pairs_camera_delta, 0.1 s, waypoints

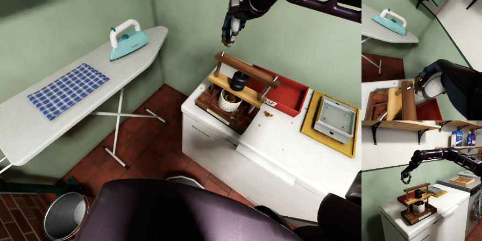R 153 -260 435, 0 50 87, -19 -85 49, 11, tips 13 26 104, 20 50 106, 5 49 105, -9 35 49, -18 34 45. Base. Head 15 60. Camera 553, 0 -49 -87

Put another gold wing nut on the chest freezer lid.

position x=+105 y=+14 z=-20 rotation rx=+0.4 ry=+6.2 rz=+11.2 grip=-11 thumb thumb_x=+0 thumb_y=+6 thumb_z=-2 index index_x=-1 index_y=-4 index_z=-1 middle middle_x=+0 middle_y=-3 middle_z=-1 ring ring_x=+0 ring_y=+0 ring_z=+0 little little_x=+0 little_y=+0 little_z=+0 | base forward=+0 left=+0 turn_left=+0.0
